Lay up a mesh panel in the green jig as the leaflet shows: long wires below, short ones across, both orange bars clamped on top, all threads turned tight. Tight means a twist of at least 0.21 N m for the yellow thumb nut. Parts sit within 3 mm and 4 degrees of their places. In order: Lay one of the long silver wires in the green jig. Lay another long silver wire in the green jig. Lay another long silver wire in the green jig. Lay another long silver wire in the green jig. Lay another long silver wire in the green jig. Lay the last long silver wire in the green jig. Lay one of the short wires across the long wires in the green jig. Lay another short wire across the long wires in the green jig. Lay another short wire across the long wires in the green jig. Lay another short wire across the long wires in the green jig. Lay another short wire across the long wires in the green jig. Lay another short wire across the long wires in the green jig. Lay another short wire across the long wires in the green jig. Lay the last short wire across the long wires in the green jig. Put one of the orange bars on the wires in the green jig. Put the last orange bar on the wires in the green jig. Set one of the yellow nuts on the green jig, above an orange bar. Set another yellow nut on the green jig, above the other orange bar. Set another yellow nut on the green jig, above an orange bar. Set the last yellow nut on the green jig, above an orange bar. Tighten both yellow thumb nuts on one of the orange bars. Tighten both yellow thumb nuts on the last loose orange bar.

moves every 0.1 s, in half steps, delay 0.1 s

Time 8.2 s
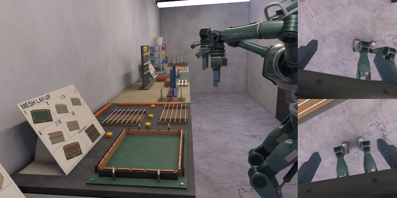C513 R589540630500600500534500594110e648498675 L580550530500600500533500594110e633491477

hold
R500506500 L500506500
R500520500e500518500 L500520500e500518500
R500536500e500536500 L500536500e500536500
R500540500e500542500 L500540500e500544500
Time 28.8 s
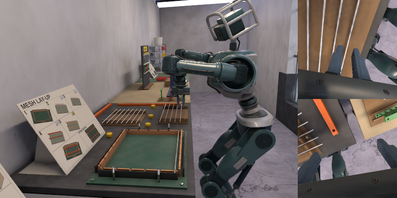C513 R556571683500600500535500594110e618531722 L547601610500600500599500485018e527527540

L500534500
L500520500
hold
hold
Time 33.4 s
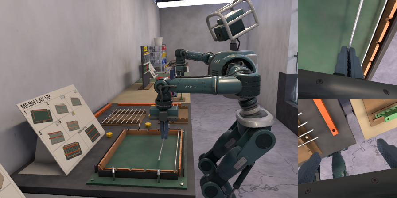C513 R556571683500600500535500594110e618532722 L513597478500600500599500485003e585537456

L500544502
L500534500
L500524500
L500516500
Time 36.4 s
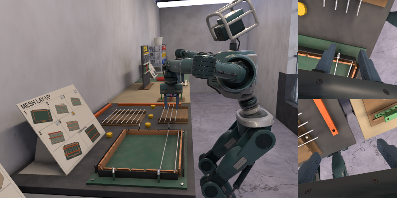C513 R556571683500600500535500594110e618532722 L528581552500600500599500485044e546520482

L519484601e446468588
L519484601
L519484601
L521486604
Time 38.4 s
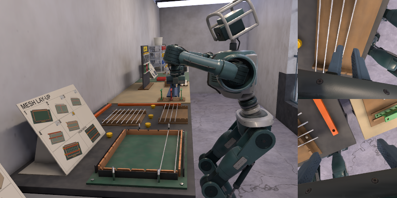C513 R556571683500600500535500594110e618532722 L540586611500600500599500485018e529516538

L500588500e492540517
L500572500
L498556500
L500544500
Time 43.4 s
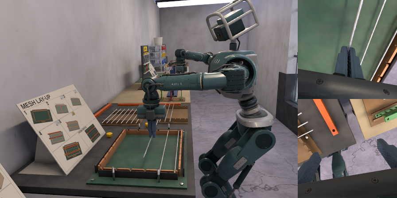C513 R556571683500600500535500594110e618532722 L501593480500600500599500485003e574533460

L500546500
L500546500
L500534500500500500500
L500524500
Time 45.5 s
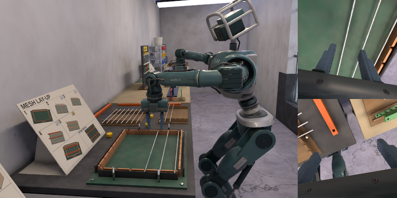C513 R556571683500600500535500594110e618532722 L506589500500600500599500485044e570530461

L525484602
L525486602
L525486602
L526484601e452470538
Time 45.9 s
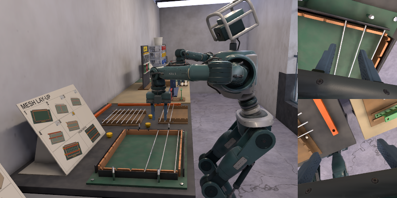C513 R556571683500600500535500594110e618532722 L511586520500600500599500485044e564527465

L525484602
L524484600
L526486601
L525484602e448466564
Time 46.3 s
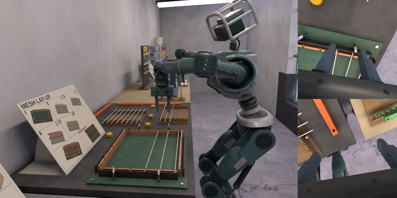C513 R556571683500600500535500594110e618532722 L517583545500600500599500485044e550520478

L525484602
L525484602
L524486600
L523484602
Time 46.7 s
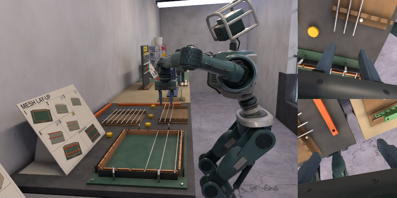C513 R556571683500600500535500594110e618532722 L522579567500600500599500485044e539513494

L523484602e466474591
L526484601e474474594
L525484602e480480596
L525484602e485484599
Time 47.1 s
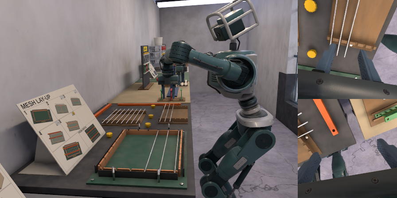C513 R556571683500600500535500594110e618532722 L527576586500600500599500485044e534509509

L524484598
L523484596
L519490576
L512492552
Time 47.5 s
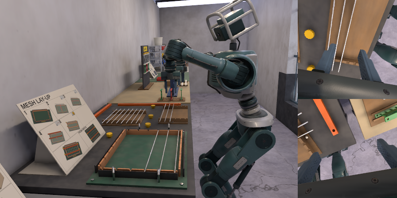C513 R556571683500600500535500594110e618532722 L532573609500600500599500485044e532507534

L506496526
hold
hold
hold
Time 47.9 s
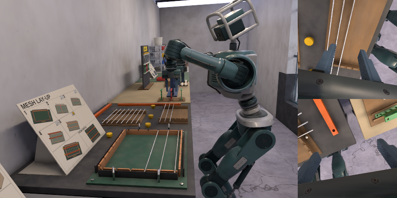C513 R556571683500600500535500594110e618532722 L533572612500600500599500485044e532507537

L498520500500500500474
L498544500e495514505
L500570500e492524508
L500586498e488536509
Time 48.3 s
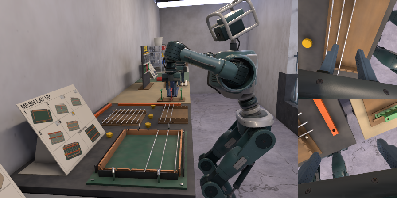C513 R556571683500600500535500594110e618532722 L533581612500600500599500485026e531510538

L499596498e487544513
L499590498
L500574498
L500556500
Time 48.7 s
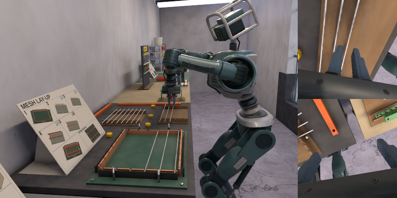C513 R556571683500600500535500594110e618532722 L533600612500600500599500485018e528519541

L498542500
L498534500
L500520500
L500506500
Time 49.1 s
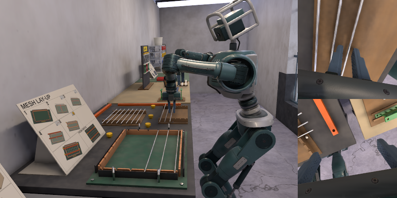C513 R556571683500600500535500594110e618532722 L533607612500600500599500485018e527524542

hold
hold
L500500500500500500482
hold
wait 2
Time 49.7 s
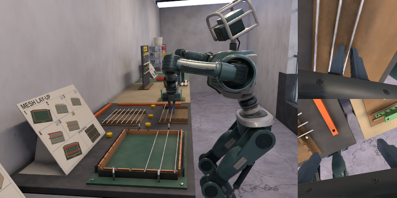C513 R556571683500600500535500594110e618532722 L533607612500600500599500485004e527524542

hold
hold
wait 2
L500478500
L499454496
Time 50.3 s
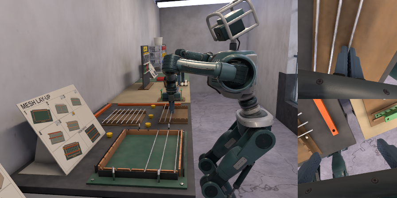C513 R556571683500600500535500594110e618532722 L533607612500600500599500485003e527523541

L493434478e506458473
L485430458
L475452430
L470482409
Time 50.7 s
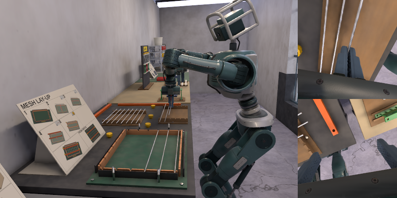C513 R556571683500600500535500594110e618532722 L530593605500600501599500485003e529515530

L466498400e510496404
L466500402e518494408
L468500402
L466500400
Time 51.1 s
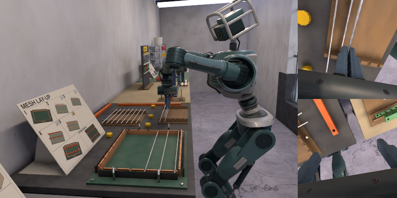C513 R556571683500600500535500594110e618532722 L523592584500600501599500485003e532515509

L466502400
L466502402e536510418
L466500400e540508425
L466500400e544510428
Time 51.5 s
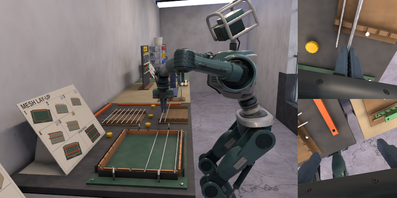C513 R556571683500600500535500594110e618532722 L517593565500600501599500485003e538517495

L466500400e547512431
L466500402
L466500402
L464500399
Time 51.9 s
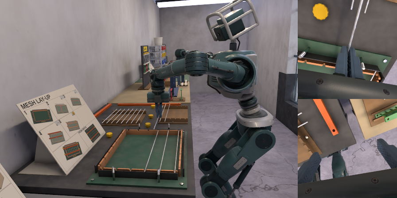C513 R556571683500600500535500594110e618532722 L509593540500600500599500484003e550521477

L466500402500500502500
L466500402e536512467
L466500402e533508473
L464500399e528510478
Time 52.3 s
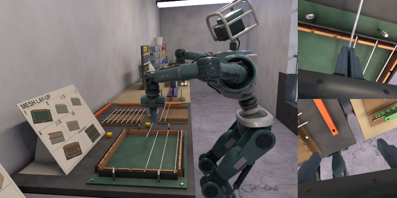C513 R556571683500600500535500594110e618532722 L501593519500600500599500484003e558525469

L466502402e523510483
L466502400
L466500402
L467500406
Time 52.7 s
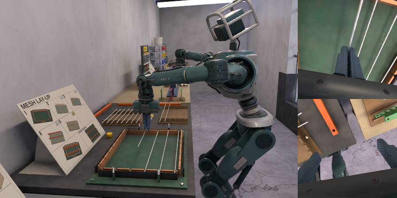C513 R556571683500600500535500594110e618532722 L494593497500600500599500485003e562527466

L474500426
L483500449
L490500473
hold
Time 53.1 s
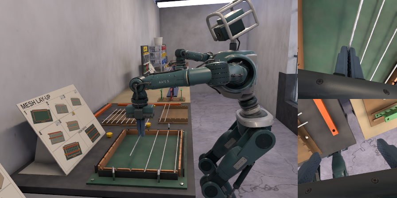C513 R556571683500600500535500594110e618532722 L489593482500600500599500485003e562528466

hold
hold
hold
L500518498
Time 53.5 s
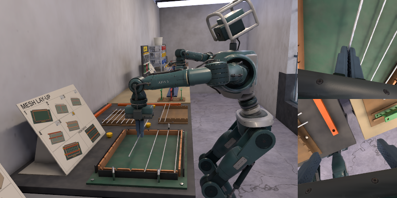C513 R556571683500600500535500594110e618532722 L489593482500600500599500485003e562528466

L500536498
L501546496500500498500e493504504
L500544498
L498534500
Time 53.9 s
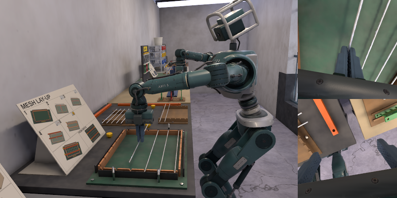C513 R556571683500600500535500594110e618532722 L489601481501600500599499485003e561530467

L500526500
L500518500
L500514500
L500508500
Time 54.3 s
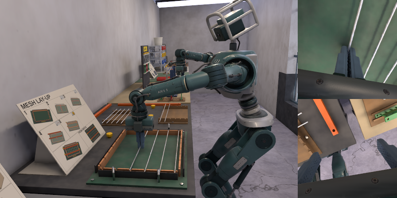C513 R556571683500600500535500594110e618532722 L489606482501600500599499484003e560531467

L500502500500500500513
hold
hold
hold
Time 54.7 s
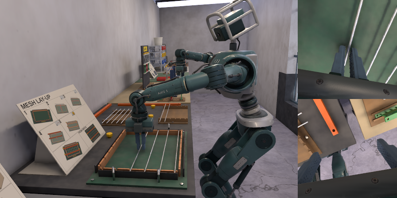C513 R556571683500600500535500594110e618532722 L489607482501600500599499484016e560531468

hold
hold
L500478500
L501452502500500500528
L505432522
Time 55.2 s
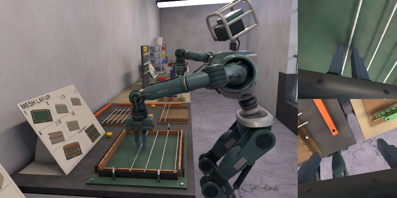C513 R556571683500600500535500594110e618532722 L489602482501600500599499485021e561530467

L512428544
L520446572e504478501
L528470593e497480505
L530482601e489484510
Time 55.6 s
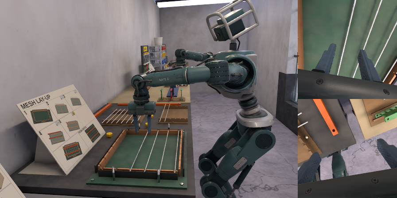C513 R556571683500600500535500594110e618532722 L492591493500600500599500485044e562527467

L530484601e485486513
L530484601e479484518
L529484603e474482523
L530486601e468480530
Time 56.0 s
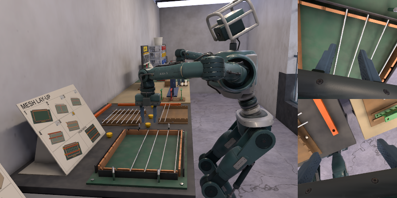C513 R556571683500600500535500594110e618532722 L499587518500600500599500485044e557522471

L530486601e465478535
L530484601e464474541
L529482603
L528484601
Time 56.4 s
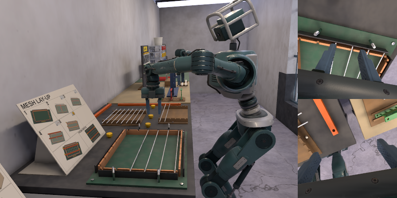C513 R556571683500600500535500594110e618532722 L505583540500600500599500485044e549517480

L528486601
L530484601e460476565
L530484600e465472570
L530484600e466476576
